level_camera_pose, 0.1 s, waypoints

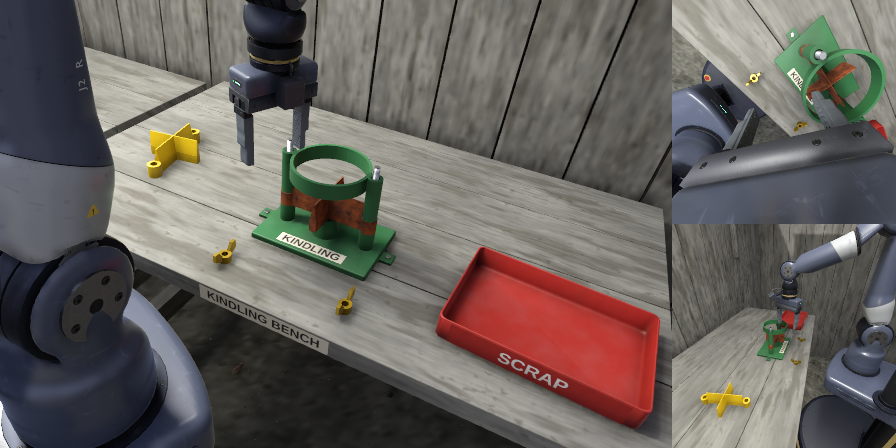R -59 351 642, 0 100 1, 76 -1 65, 78. Base. Camera 1322, 5 60 80, 100 -8 0
R485588411500600501576499565078 B500500500

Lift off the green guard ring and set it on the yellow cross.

R504588419500600501548499588078
